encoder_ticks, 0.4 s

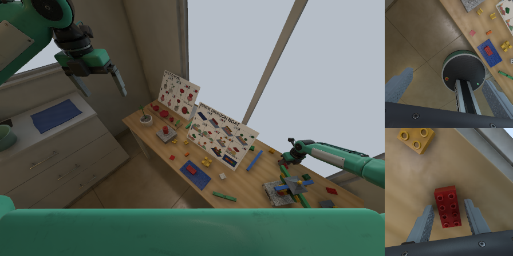R joints 47 65 -86 68 86 -51 -3, 491 -607 25, -1 0 -100, 12 -99 0, 48. L joints 94 55 -65 113 105 -115 62, 491 284 578, 0 0 -100, 0 -100 0, 110. Torso joints 789. Base. Camera 133 -1 825, 64 0 -77, 0 -100 0
2581,2791,1064,2825,3027,1473,2012,48,3120,2678,1312,3336,3237,738,2749,110,789,0,0,2048

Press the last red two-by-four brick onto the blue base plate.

2573,2786,1066,2817,3028,1484,2008,48,3120,2678,1311,3336,3237,738,2749,110,789,0,0,2048
